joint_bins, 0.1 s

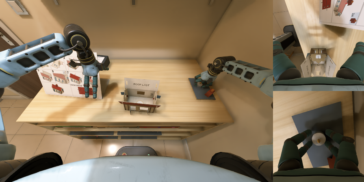R joints 92 57 -114 62 -82 60 -69, 575 -479 30, 19 -6 -98, -29 -96 0, 34, tips 18 -25 131, 19 25 131, -19 25 131, -19 -25 131. L joints 94 53 -84 110 -84 98 52, 443 194 191, 0 0 -100, 99 -11 0, 112, tips 18 93 114, 19 -93 114, -19 -95 113, -19 95 113. Torso joints 661. Base. Head 0 54. Camera 127 -1 552, 59 0 -81, 0 -100 0

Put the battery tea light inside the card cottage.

128 128 128 128 128 128 128 58 128 129 128 128 127 128 128 127 128 128 129 128 128 128 128 128 128 128 128 255 128 128 128 128 128 128 128 128 128 128 128 128 128 128 128 128 128 128
